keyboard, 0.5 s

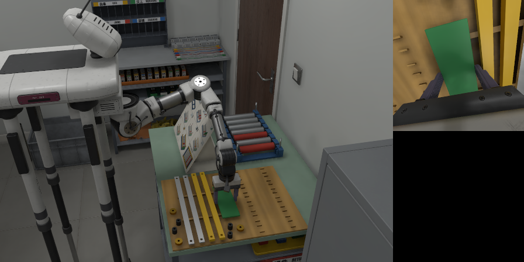R 106 1139 1225, -1 100 0, -98 -1 -18, 74. Base. Camera 1169, -1 54 84, 100 2 0

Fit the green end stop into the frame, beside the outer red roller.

> d4 r67 w8 q9 x10
